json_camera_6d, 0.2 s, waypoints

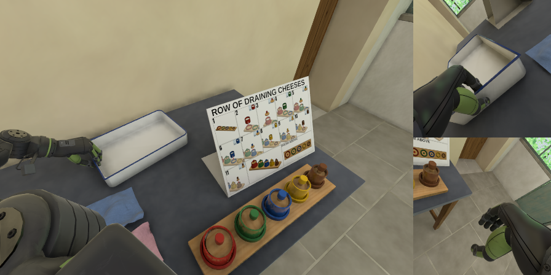R 476 212 386, -1 71 70, 51 -60 62, 44, tips 15 17 124, 21 76 126, 4 76 126, -13 76 121, -28 79 109. L -399 93 685, 19 62 76, -83 52 -21, 0, tips 16 -38 124, 20 -52 126, 7 -50 124, -12 -48 122, -27 -50 109. Base. Head 35 44. Camera 581, 0 -72 -70
{"right": {"position": [0.476, 0.212, 0.386], "rotation": [-0.862, -0.360, 0.357, 0.507, -0.604, 0.615], "gripper": 0.044, "thumb": [0.015, 0.017, 0.124], "index": [0.021, 0.076, 0.126], "middle": [0.004, 0.076, 0.126], "ring": [-0.013, 0.076, 0.121], "little": [-0.028, 0.079, 0.109]}, "left": {"position": [-0.399, 0.093, 0.685], "rotation": [0.526, 0.592, -0.610, -0.830, 0.516, -0.214], "gripper": 0.000, "thumb": [0.016, -0.038, 0.124], "index": [0.020, -0.052, 0.126], "middle": [0.007, -0.050, 0.124], "ring": [-0.012, -0.048, 0.122], "little": [-0.027, -0.050, 0.109]}, "base": [0.000, 0.000, 0.000], "head": [0.610, 0.769]}

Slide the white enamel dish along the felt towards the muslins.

{"right": {"position": [0.477, 0.213, 0.387], "rotation": [-0.862, -0.362, 0.355, 0.507, -0.601, 0.617], "gripper": 0.045, "thumb": [0.015, 0.017, 0.124], "index": [0.021, 0.076, 0.126], "middle": [0.004, 0.077, 0.125], "ring": [-0.013, 0.076, 0.121], "little": [-0.028, 0.079, 0.109]}, "left": {"position": [-0.429, 0.107, 0.671], "rotation": [0.534, 0.588, -0.608, -0.820, 0.536, -0.201], "gripper": 0.000, "thumb": [0.015, -0.066, 0.111], "index": [0.019, -0.033, 0.118], "middle": [0.005, -0.040, 0.118], "ring": [-0.012, -0.045, 0.120], "little": [-0.028, -0.050, 0.109]}, "base": [0.000, 0.000, 0.000], "head": [0.608, 0.769]}
